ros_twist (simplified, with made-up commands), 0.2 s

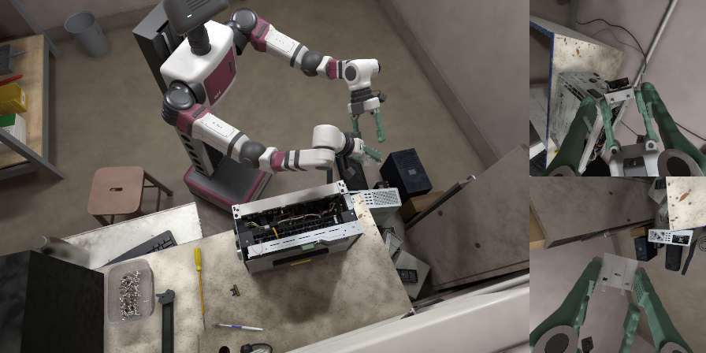R 684 -51 305, 59 42 -69, -74 -5 -67, 49. L 666 5 320, 57 -56 -60, 75 5 66, 66. Camera 669 -622 1216, -23 36 -90, 87 48 -3

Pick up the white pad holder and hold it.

right_twist: {linear: {x: 0.000, y: 0.000, z: 0.000}, angular: {x: 0.00, y: 0.00, z: 0.00}}
right_gripper: {position: 0.038}
left_twist: {linear: {x: 0.000, y: 0.000, z: 0.000}, angular: {x: 0.00, y: 0.00, z: 0.00}}
left_gripper: {position: 0.066}
